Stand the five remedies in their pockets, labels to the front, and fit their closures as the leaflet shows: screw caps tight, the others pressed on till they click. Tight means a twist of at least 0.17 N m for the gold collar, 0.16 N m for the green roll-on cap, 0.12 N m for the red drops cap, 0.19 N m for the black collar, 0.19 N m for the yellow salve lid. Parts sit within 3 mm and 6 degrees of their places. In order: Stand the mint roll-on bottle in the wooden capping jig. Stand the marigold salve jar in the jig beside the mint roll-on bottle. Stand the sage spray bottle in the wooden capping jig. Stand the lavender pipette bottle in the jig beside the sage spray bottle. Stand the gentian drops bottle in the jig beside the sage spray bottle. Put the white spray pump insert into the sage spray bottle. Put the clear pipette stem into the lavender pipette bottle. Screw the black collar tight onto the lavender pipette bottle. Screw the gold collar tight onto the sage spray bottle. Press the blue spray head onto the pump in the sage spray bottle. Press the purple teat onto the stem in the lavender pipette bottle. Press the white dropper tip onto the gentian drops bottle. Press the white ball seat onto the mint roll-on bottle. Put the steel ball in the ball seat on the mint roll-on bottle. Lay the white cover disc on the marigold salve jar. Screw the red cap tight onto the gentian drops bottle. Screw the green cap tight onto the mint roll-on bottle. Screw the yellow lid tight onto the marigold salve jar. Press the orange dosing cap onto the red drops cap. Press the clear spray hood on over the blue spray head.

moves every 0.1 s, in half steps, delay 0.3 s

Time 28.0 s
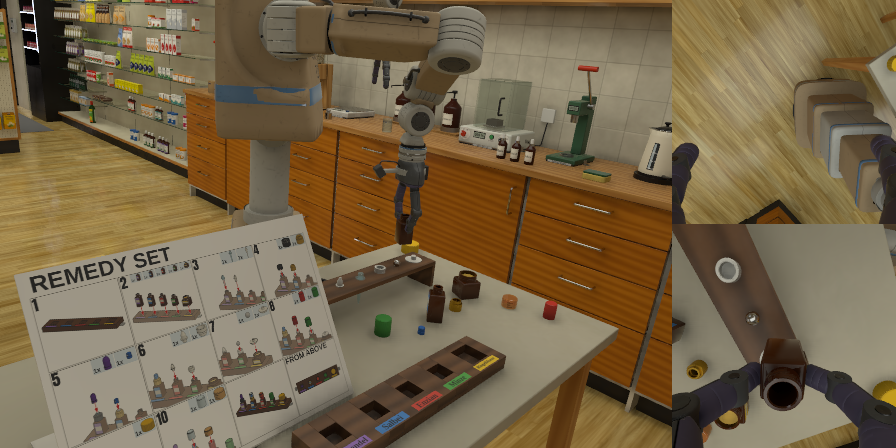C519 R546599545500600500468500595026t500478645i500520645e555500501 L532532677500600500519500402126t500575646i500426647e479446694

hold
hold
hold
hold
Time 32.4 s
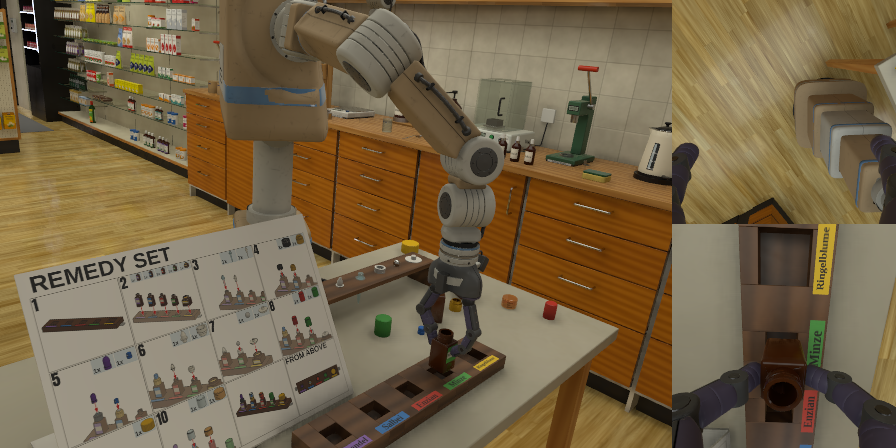C519 R552617445500600499569500427026t500478645i500520645e514506448 L529532680500600500523500403126t500575646i500426647e476446694

R498514502
R499514504e509516506
R498512502
R496508499
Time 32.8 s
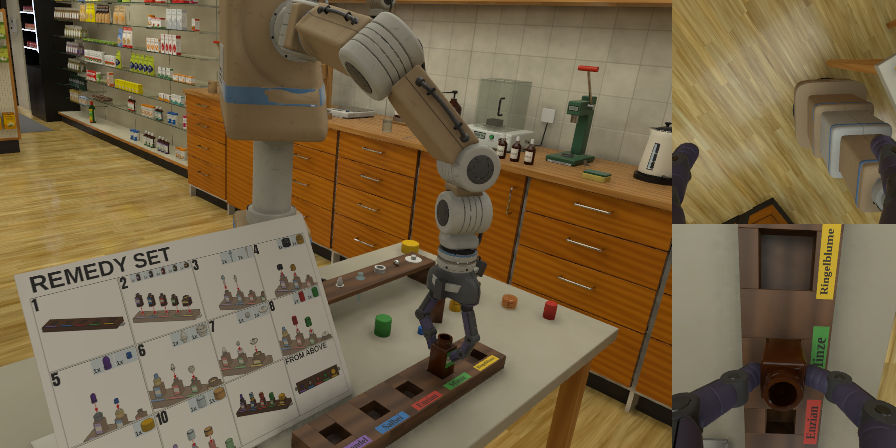C519 R552620445501600501568500427026t500478645i500520645e516507448 L529532680500600500523500403126t500575646i500426647e476446694

R498502502
hold
hold
Rt500509497i500486495
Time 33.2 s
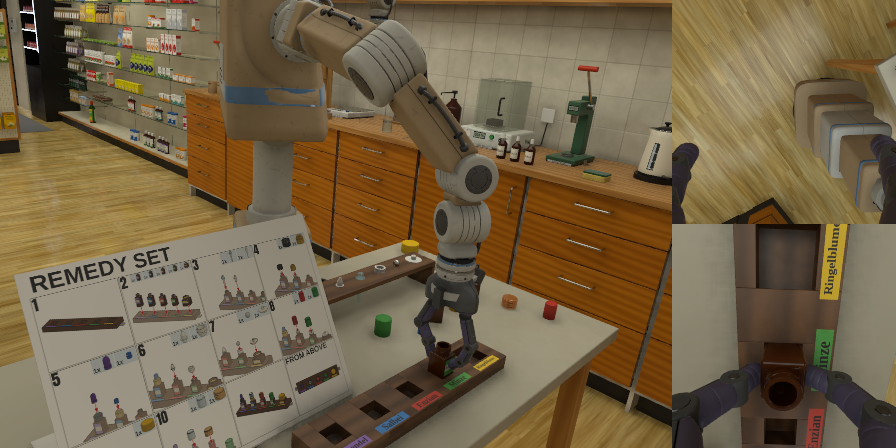C519 R552623445501600501569500427026t500478645i500520645e517509449 L529532680500600500523500403126t500575646i500426647e476446694

R498494502t500501500i500499500
R498492502t500498500i500502500
R498488502t500496500i500504500
R498478502t500494500i500506500
R498464502t500497500i500503500
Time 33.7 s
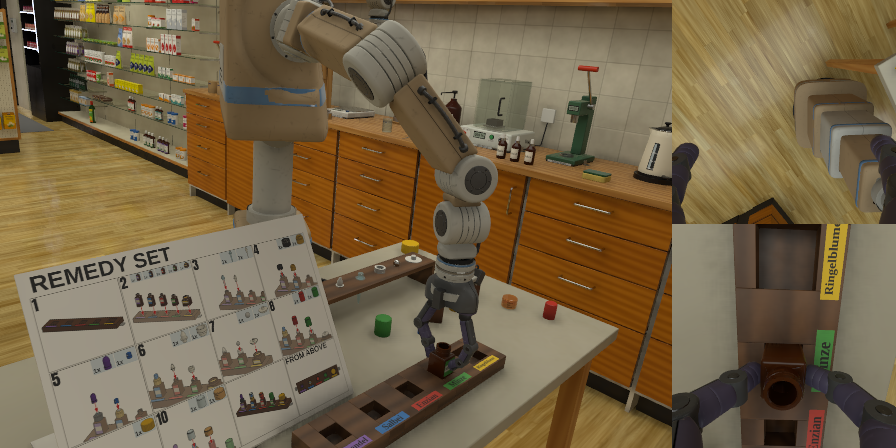C519 R552623446501600501569500427029t500476645i500522646e516509449 L529532680500600500523500403126t500575646i500426647e476446694

R499446506500498500500t500487500i500514500
R501432515500494500500i500513501
R512436541500480500500
R524450572500464502500
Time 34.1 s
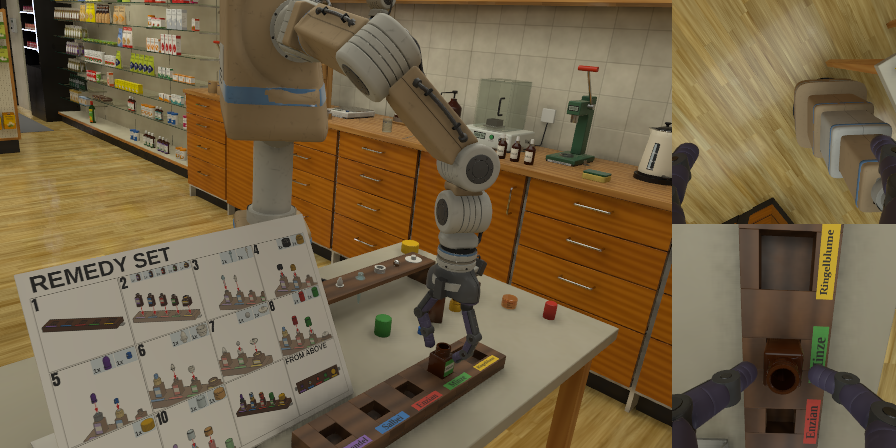C519 R552616446501600501569499428043t500469646i500528646e512506447 L529532680500600500523500403126t500575646i500426647e476446694

R533468599500442502500t500499501i500502500
R538482614500424502500
R539492618500416502500
R539496620500414500500
